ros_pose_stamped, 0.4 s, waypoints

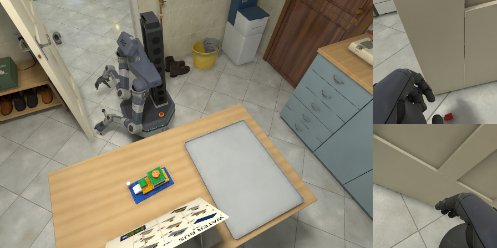R 334 -298 322, 0 0 -100, 97 -25 0, 96, tips 15 -12 123, 21 106 124, 4 106 125, -13 107 122, -28 104 102. L 482 5 132, 8 -41 -91, -98 -19 0, 11, tips 18 -28 106, 18 -66 108, 7 -44 74, -10 -40 66, -22 -39 59. Base. Camera 290 1362 1845, -27 -51 -82, -90 43 4
right_pose: {position: {x: 0.3341, y: -0.2984, z: 0.3223}, orientation: {x: 0.792, y: 0.611, z: 0.000, w: 0.001}}
right_gripper: {position: 0.0960}
right_thumb: {thumb_x: 0.0150, thumb_y: -0.0120, thumb_z: 0.1231}
right_index: {index_x: 0.0211, index_y: 0.1057, index_z: 0.1242}
right_middle: {middle_x: 0.0040, middle_y: 0.1063, middle_z: 0.1253}
right_ring: {ring_x: -0.0125, ring_y: 0.1067, ring_z: 0.1216}
right_little: {little_x: -0.0281, little_y: 0.1044, little_z: 0.1022}
left_pose: {position: {x: 0.4819, y: 0.0050, z: 0.1318}, orientation: {x: 0.753, y: -0.623, z: 0.164, w: 0.136}}
left_gripper: {position: 0.0114}
left_thumb: {thumb_x: 0.0178, thumb_y: -0.0282, thumb_z: 0.1065}
left_index: {index_x: 0.0179, index_y: -0.0655, index_z: 0.1079}
left_middle: {middle_x: 0.0066, middle_y: -0.0435, middle_z: 0.0736}
left_ring: {ring_x: -0.0098, ring_y: -0.0402, ring_z: 0.0661}
left_little: {little_x: -0.0216, little_y: -0.0393, little_z: 0.0594}
base: {forward: 0.0000, left: 0.0000, turn_left: 0.000}

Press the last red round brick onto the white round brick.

right_pose: {position: {x: 0.3341, y: -0.2984, z: 0.3222}, orientation: {x: 0.792, y: 0.611, z: 0.000, w: 0.001}}
left_pose: {position: {x: 0.4948, y: -0.0102, z: 0.0869}, orientation: {x: 0.750, y: -0.614, z: 0.192, w: 0.155}}
left_gripper: {position: 0.0116}
left_thumb: {thumb_x: 0.0178, thumb_y: -0.0290, thumb_z: 0.1064}
left_index: {index_x: 0.0181, index_y: -0.0653, index_z: 0.1079}
left_middle: {middle_x: 0.0066, middle_y: -0.0433, middle_z: 0.0730}
left_ring: {ring_x: -0.0098, ring_y: -0.0404, ring_z: 0.0659}
left_little: {little_x: -0.0214, little_y: -0.0394, little_z: 0.0595}
base: {forward: 0.0000, left: 0.0001, turn_left: 0.000}
